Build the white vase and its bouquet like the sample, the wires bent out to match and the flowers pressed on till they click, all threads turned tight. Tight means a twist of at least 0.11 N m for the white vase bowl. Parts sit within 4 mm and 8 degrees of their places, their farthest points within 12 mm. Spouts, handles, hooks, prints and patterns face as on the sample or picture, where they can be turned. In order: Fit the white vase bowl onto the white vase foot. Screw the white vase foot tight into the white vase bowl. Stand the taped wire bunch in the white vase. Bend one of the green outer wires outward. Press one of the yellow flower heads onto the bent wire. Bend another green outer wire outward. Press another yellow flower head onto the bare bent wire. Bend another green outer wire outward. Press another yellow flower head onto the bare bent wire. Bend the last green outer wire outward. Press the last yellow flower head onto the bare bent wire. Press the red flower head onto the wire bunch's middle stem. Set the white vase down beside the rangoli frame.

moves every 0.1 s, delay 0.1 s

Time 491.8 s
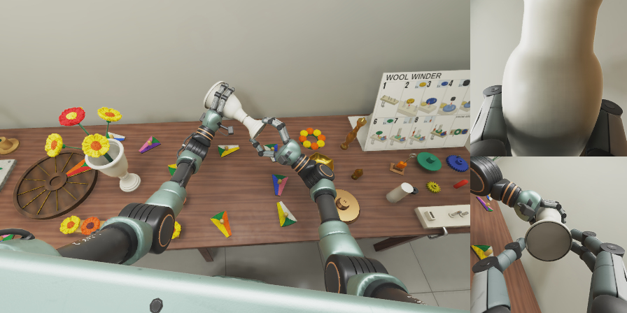C556 R519645372424480562550421535067t500457645i512541646m488541647e557627261 L494633404548464580508593537045t500534643i512476645m488469645e452621286

R500498498464491529500
R499498498464491530500
R499498498464490530500
R500498499464490530500 Lt500471492m500529490
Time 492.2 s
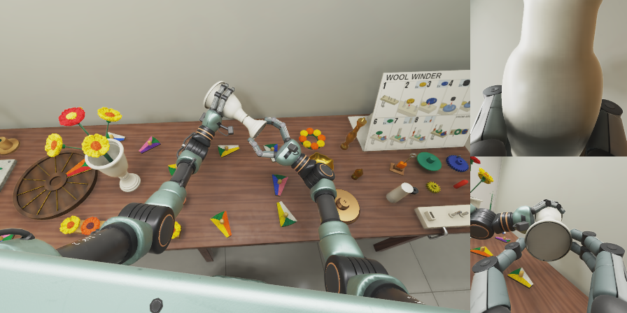C556 R519645372425480563566473570067t500457645i512541646m488541647e557627261 L494633404548464580508593537045t500534643i512476645m488469645e452621286

R500498499463490530500
R500499499463490530500
R500498499464490530500
R500498499465490530500
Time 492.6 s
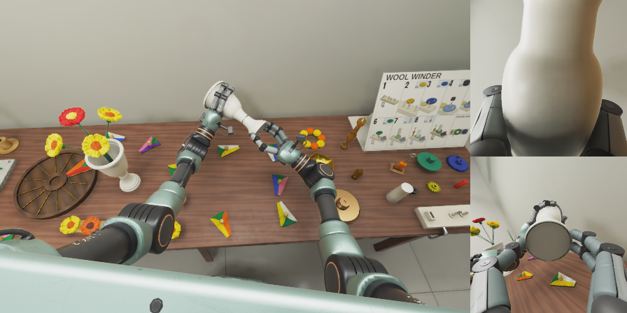C556 R519645372424481562551542575067t500457645i512541646m488541647e557627261 L494633404548464580508593537045t500534643i512476645m488469645e452621286

R500498498463490531500
R500498498463490530500
R500498499464490530500
R500498499464490531500
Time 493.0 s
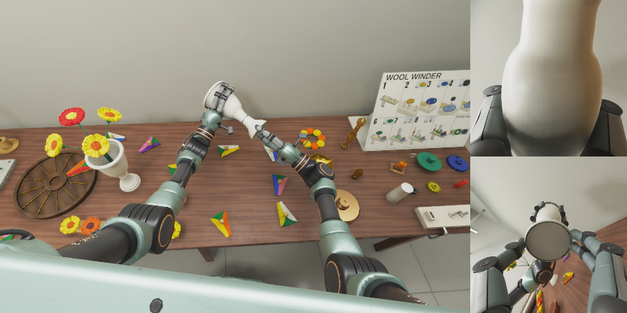C556 R519645372424480562513589544067t500457645i512541646m488541647e557627261 L494633404548464580508593537045t500534643i512476645m488469645e452621286

R500499499464490530500
R500498499464490530500
R500498499464490530500
R500498499465490529500
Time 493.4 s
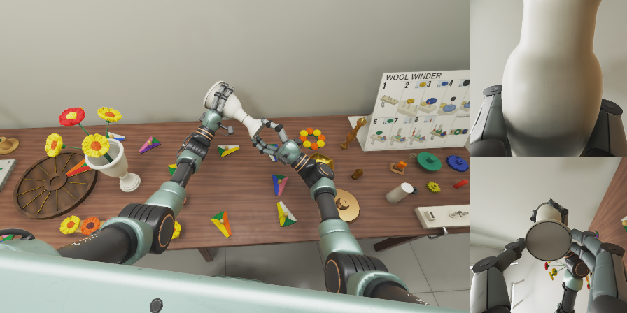C556 R519645372424480562468594492067t500457645i512541646m488541647e558627262 L494633404548464580508593537045t500534643i512476645m488469645e452621286

R500498499468491526500
R500499499475494520500
R500499498484496514500
R500499498492498508500
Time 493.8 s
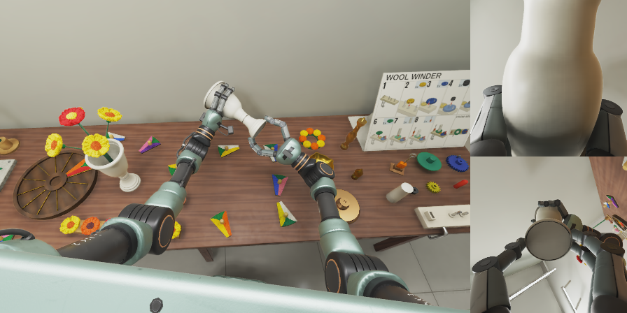C556 R519645372424480562442564449067t500457645i512540646m488541646e558627262 L494633405548465580507593536045t500534643i512476645m488470645e452621286

R500498499497499503500
hold
hold
Rt500517498i500487499m500485499
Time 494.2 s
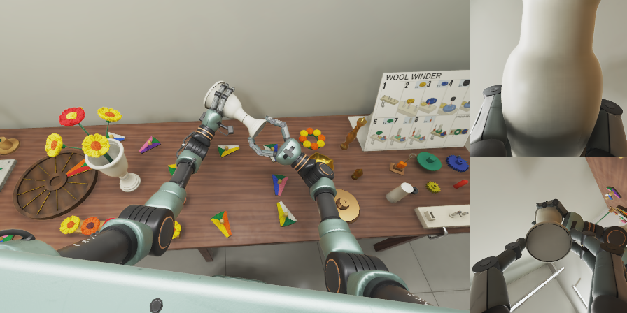C556 R519645372424479562439557445067t500457645i512540646m488541647e558627262 L494633405548466581507593535045t500534643i512476645m488470645e452621285

Rt500506500i500496500m500495500
Rt500499500i500501500m500501500
Rt500498500i500502500m500502500
Rt500497500i500503500m500503500
Rt500496500i500503500m500504500
Rt500493500i500509500m500506500
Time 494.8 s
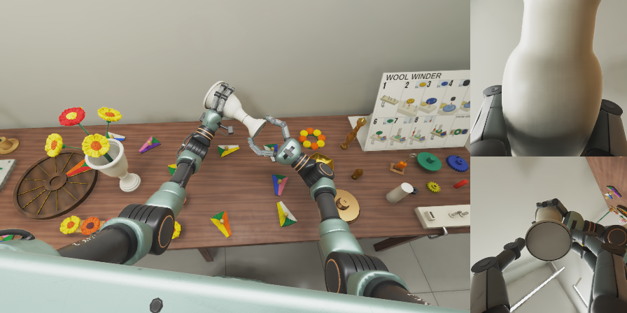C556 R519645372424479562439556444072t500454645i512543647m488544647e558627262 L494633404548465580508593536045t500534643i512476645m488470645e452621286

Rt500496500
Ri500505500
hold
hold
